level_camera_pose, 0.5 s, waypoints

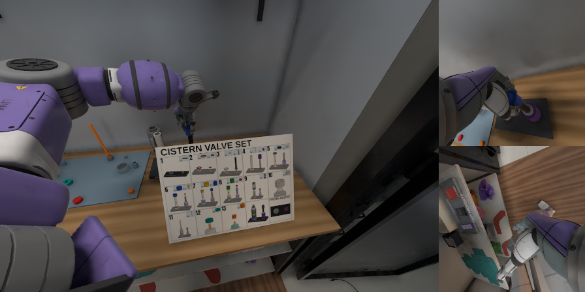R 121 661 -101, -75 12 65, 21 97 6, 96, tips 15 -12 123, 21 106 124, 4 106 125, -13 107 122. L -126 317 526, 1 100 0, 61 -1 -80, 27, tips 15 -25 124, 24 -67 126, 5 -67 125, -10 -42 56. Base. Head 35 37. Camera 1338, 0 61 79, 100 0 0
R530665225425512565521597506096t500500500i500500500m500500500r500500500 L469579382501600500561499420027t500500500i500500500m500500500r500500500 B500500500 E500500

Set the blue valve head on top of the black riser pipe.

L469580382501600499494499400012t503472491i497517495m500513495r499499499
